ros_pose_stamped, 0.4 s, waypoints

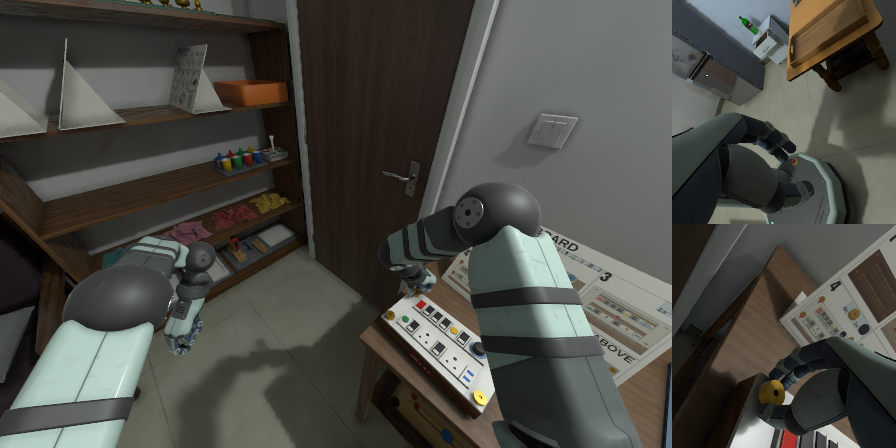R 496 -373 846, -1 0 -100, 20 -98 -1, 21, tips 10 21 104, 20 54 105, 5 55 105, -8 36 47. L 494 240 880, 1 0 -100, 88 -48 1, 31, tips 13 -17 104, 19 -61 106, 5 -61 105, -8 -34 55. Base. Camera 140 -23 1413, 78 -21 -59, -26 -97 0
right_pose: {position: {x: 0.4963, y: -0.3727, z: 0.8459}, orientation: {x: -0.995, y: -0.099, z: 0.005, w: 0.003}}
right_gripper: {position: 0.0213}
right_thumb: {thumb_x: 0.0102, thumb_y: 0.0207, thumb_z: 0.1044}
right_index: {index_x: 0.0205, index_y: 0.0539, index_z: 0.1049}
right_middle: {middle_x: 0.0046, middle_y: 0.0552, middle_z: 0.1054}
right_ring: {ring_x: -0.0082, ring_y: 0.0358, ring_z: 0.0469}
left_pose: {position: {x: 0.4942, y: 0.2401, z: 0.8802}, orientation: {x: 0.861, y: 0.509, z: 0.002, w: 0.003}}
left_gripper: {position: 0.0310}
left_thumb: {thumb_x: 0.0125, thumb_y: -0.0174, thumb_z: 0.1044}
left_index: {index_x: 0.0194, index_y: -0.0609, index_z: 0.1055}
left_middle: {middle_x: 0.0054, middle_y: -0.0610, middle_z: 0.1051}
left_ring: {ring_x: -0.0084, ring_y: -0.0338, ring_z: 0.0550}
base: {forward: 0.0000, left: 0.0000, turn_left: 0.000}

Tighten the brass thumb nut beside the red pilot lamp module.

right_pose: {position: {x: 0.4954, y: -0.3722, z: 0.8506}, orientation: {x: -0.849, y: -0.528, z: 0.002, w: 0.005}}
right_gripper: {position: 0.0322}
right_thumb: {thumb_x: 0.0119, thumb_y: 0.0174, thumb_z: 0.1044}
right_index: {index_x: 0.0205, index_y: 0.0614, index_z: 0.1050}
right_middle: {middle_x: 0.0054, middle_y: 0.0617, middle_z: 0.1052}
right_ring: {ring_x: -0.0081, ring_y: 0.0336, ring_z: 0.0531}
left_pose: {position: {x: 0.4945, y: 0.2394, z: 0.8802}, orientation: {x: 0.861, y: 0.508, z: 0.002, w: 0.003}}
left_gripper: {position: 0.0309}
left_thumb: {thumb_x: 0.0124, thumb_y: -0.0175, thumb_z: 0.1044}
left_index: {index_x: 0.0194, index_y: -0.0615, index_z: 0.1055}
left_middle: {middle_x: 0.0054, middle_y: -0.0609, middle_z: 0.1051}
left_ring: {ring_x: -0.0084, ring_y: -0.0336, ring_z: 0.0549}
base: {forward: -0.0001, left: 0.0000, turn_left: 0.000}
